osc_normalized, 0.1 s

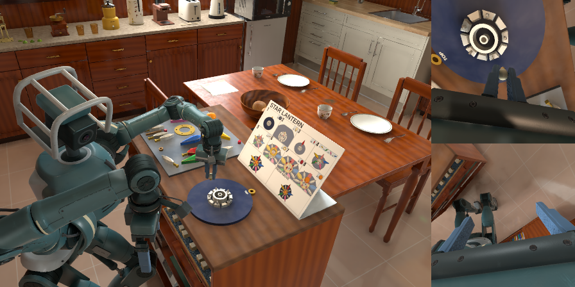R 330 -349 280, 0 0 -100, 0 -100 0, 110. L 459 144 92, -1 1 -100, -98 22 1, 14. Base. Camera 470 -877 911, 0 83 -55, 100 1 2

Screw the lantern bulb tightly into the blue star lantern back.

[0.000, 0.000, 0.000, 0.000, 0.000, 0.000, -1.00, 0.062, -0.071, -0.035, 0.005, 0.000, 0.128, 1.00, 0.000, 0.000, 0.000]
